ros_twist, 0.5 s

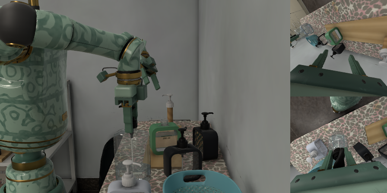R 435 -306 966, 0 2 -100, 19 98 2, 34. L 463 203 984, 33 -65 -69, 51 73 -45, 66. Base. Camera 553 -1241 1260, -8 97 -22, 100 8 -3

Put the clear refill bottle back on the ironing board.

right_twist: {linear: {x: 0.005, y: -0.031, z: -0.079}, angular: {x: 0.00, y: -0.01, z: -0.01}}
right_gripper: {position: 0.023}
left_twist: {linear: {x: 0.043, y: 0.063, z: -0.013}, angular: {x: 0.27, y: 0.41, z: 0.55}}
left_gripper: {position: 0.066}
cmd_vel: {linear: {x: 0.000, y: 0.000}, angular: {z: 0.000}}
